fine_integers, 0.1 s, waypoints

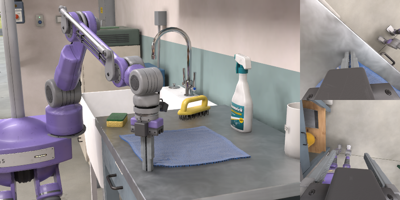R 393 -97 1108, 0 0 -100, 0 -100 0, 80. L 548 321 896, 0 0 -100, -74 -67 0, 3. Camera 1512 -8 1324, -92 32 -23, 34 94 -2
39256,-9724,110765,-31416,0,-11,8000,54795,32053,89550,-28697,12779,-5,328

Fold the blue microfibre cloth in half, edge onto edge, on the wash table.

39250,-9726,110760,-31416,0,-10,8000,54523,32259,90982,-28747,12665,-25,0
